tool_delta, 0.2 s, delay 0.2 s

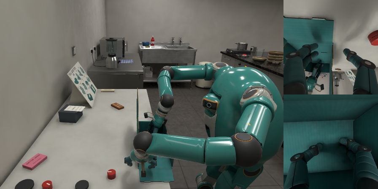R 59 614 961, -34 94 5, -3 -7 100, 42, tips 0 -30 145, 12 30 147, -12 30 147. L 6 587 704, -4 83 55, -100 -1 -5, 66, tips 0 42 146, 12 -40 147, -12 -41 146. Base. Camera 636, 1 36 93, 100 -2 0

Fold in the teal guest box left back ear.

R495501513498499500509t500490502i500500500m500499501 L496503506500500500501t500500500i500500500m500500500 B500500500
